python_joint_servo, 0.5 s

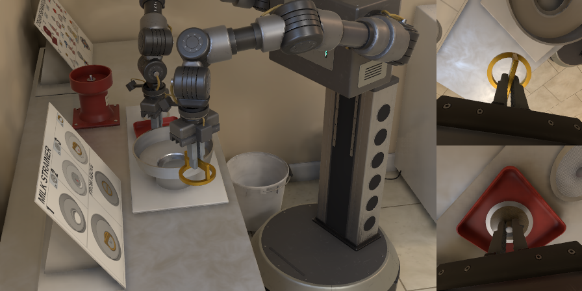R joints 107 22 -126 98 -59 11 -141, 541 -206 30, 0 0 -100, -81 -58 0, 13. L joints 114 4 -133 52 -72 43 49, 669 197 176, 0 0 -100, -100 -6 0, 8. Torso joints 655. Base. Camera 1366 1264 1006, -49 -69 -53, -81 59 -2
right.servo_j([1.863, 0.384, -2.198, 1.712, -1.024, 0.200, -2.466])
right.gripper.move(0.013)
left.servo_j([1.985, 0.075, -2.322, 0.910, -1.255, 0.758, 0.853])
left.gripper.move(0.008)
torso.move(0.655)
base.move(0.000, 0.000, 0.000)

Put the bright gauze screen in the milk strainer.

right.servo_j([1.878, 0.387, -2.192, 1.720, -1.034, 0.212, -2.463])
right.gripper.move(0.032)
left.servo_j([1.988, 0.077, -2.319, 0.914, -1.256, 0.756, 0.854])
left.gripper.move(0.000)
